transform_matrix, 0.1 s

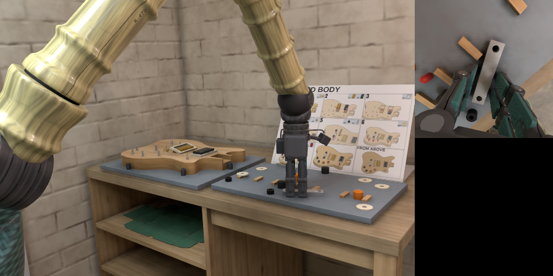R 673 -503 917, 1 1 -100, -96 -26 -1, 33. Camera -277 -815 1257, 84 51 -20, 50 -86 -6
matrix: 0.264 -0.965 0.006 0.673 -0.965 -0.264 0.008 -0.503 -0.006 -0.008 -1.000 0.917; gripper: 0.033

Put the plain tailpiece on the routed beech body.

matrix: 0.264 -0.964 0.014 0.673 -0.965 -0.264 0.005 -0.503 -0.001 -0.015 -1.000 0.917; gripper: 0.000
